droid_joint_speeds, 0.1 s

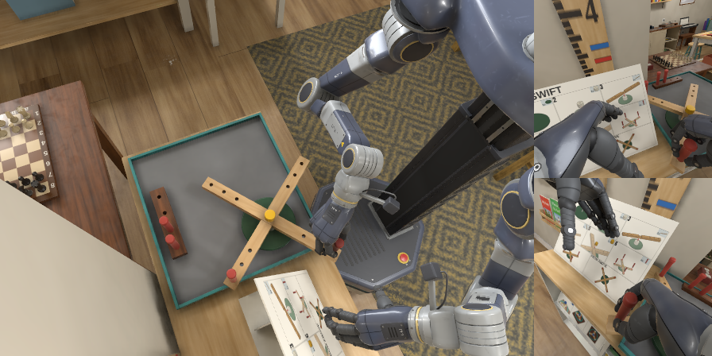R joints 20 32 -81 115 12 -78 63, 374 99 113, -9 36 -93, 95 30 2, 9, tips 16 33 124, 24 56 125, 5 58 125, -10 43 56, -22 42 51. L joints 73 30 -49 125 57 -98 22, 419 222 209, 0 -47 -88, -100 0 0, 96, tips 15 12 123, 21 -106 124, 4 -106 125, -13 -107 122, -28 -104 102. Torso joints 593. Base. Camera 634 192 985, -19 -34 -92, -91 40 4

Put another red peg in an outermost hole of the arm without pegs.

[0.01, -0.03, -0.03, -0.02, -0.04, 0.03, 0.00, 1.00, 0.000, 0.000, 0.000, 0.000, 0.000, 0.000, 0.000, 0.000, 0.000, 0.000, 0.000, 0.000, 0.000, 0.000, 0.000, 0.00, 0.00, 0.00, 0.00, 0.00, 0.00, 0.00, 0.00, 0.000, 0.000, 0.000, 0.000, 0.000, 0.000, 0.000, 0.000, 0.000, 0.000, 0.000, 0.000, 0.000, 0.000, 0.000, 0.000, 0.000, 0.000, 0.00]
